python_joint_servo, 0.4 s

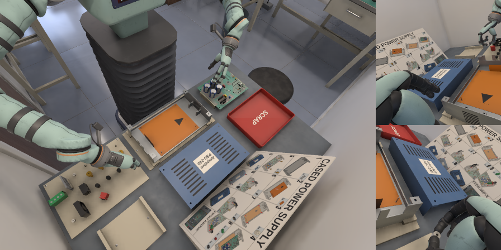R joints 35 75 -57 95 108 -34 -8, 458 -327 80, -8 18 -98, 86 51 3, 0, tips 15 29 91, 16 47 92, 5 37 56. L joints 15 51 -27 122 82 -56 31, 381 123 153, -12 -49 -86, -83 53 -19, 80, tips 13 7 104, 18 -84 106, 3 -86 105. Torso joints 322. Base. Camera 699 -352 731, -31 37 -88, 65 75 8
right.servo_j([0.614, 1.314, -0.989, 1.651, 1.892, -0.585, -0.132])
right.gripper.move(0.000)
right.move_thumb(0.015, 0.029, 0.091)
right.move_index(0.016, 0.047, 0.092)
right.move_middle(0.005, 0.037, 0.056)
left.servo_j([0.264, 0.882, -0.468, 2.135, 1.426, -0.974, 0.547])
left.gripper.move(0.080)
left.move_thumb(0.013, 0.007, 0.104)
left.move_index(0.018, -0.084, 0.106)
left.move_middle(0.003, -0.086, 0.105)
torso.move(0.322)
base.move(0.000, 0.000, 0.000)

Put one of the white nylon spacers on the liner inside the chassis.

right.servo_j([0.558, 1.384, -1.056, 1.988, 1.371, -0.480, 0.361])
right.move_thumb(0.015, 0.032, 0.089)
right.move_index(0.016, 0.043, 0.091)
left.move_thumb(0.013, 0.007, 0.105)
left.move_index(0.018, -0.086, 0.106)
